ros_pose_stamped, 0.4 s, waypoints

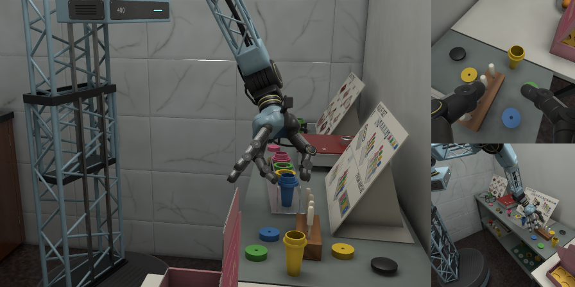R 800 -278 170, 46 -56 -68, -76 -65 2, 52, tips 0 -39 176, 30 123 159, 0 37 178, -30 125 157. Camera 1111 -1269 527, -43 86 -27, 89 45 0
pose: {position: {x: 0.7999, y: -0.2779, z: 0.1702}, orientation: {x: 0.834, y: -0.381, z: 0.358, w: 0.175}}
gripper: {position: 0.0520}
thumb: {thumb_x: 0.0000, thumb_y: -0.0386, thumb_z: 0.1759}
index: {index_x: 0.0303, index_y: 0.1226, index_z: 0.1589}
middle: {middle_x: 0.0000, middle_y: 0.0367, middle_z: 0.1781}
ring: {ring_x: -0.0303, ring_y: 0.1249, ring_z: 0.1566}

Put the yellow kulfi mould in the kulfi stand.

pose: {position: {x: 0.8429, y: -0.3875, z: 0.1582}, orientation: {x: 0.793, y: -0.458, z: 0.340, w: 0.212}}
gripper: {position: 0.0525}
thumb: {thumb_x: 0.0000, thumb_y: -0.0393, thumb_z: 0.1758}
index: {index_x: 0.0303, index_y: 0.1256, index_z: 0.1559}
middle: {middle_x: 0.0000, middle_y: 0.0365, middle_z: 0.1780}
ring: {ring_x: -0.0303, ring_y: 0.1243, ring_z: 0.1564}
